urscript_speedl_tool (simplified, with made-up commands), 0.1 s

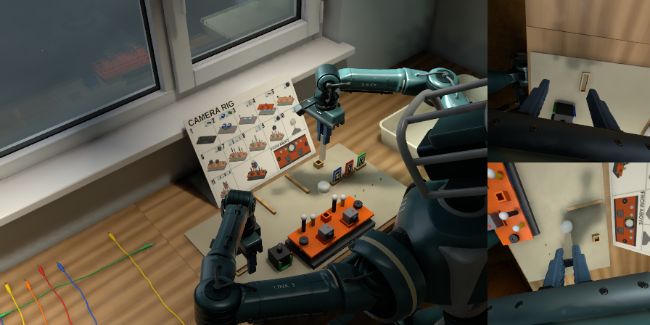R 187 970 1215, 0 100 1, -61 -1 80, 13. L -54 1072 853, 0 100 0, -53 0 85, 60. Base. Camera 1188, -3 65 76, 100 5 0

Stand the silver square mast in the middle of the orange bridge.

right: speedl(in_tool([0.173, -0.211, -0.004, 0.00, 0.00, 0.00]), a=5)
right: rq_move(237)
left: speedl(in_tool([0.000, 0.000, 0.000, 0.00, 0.00, 0.00]), a=5)
left: rq_move(116)
set_base([0.000, 0.000, 0.00])
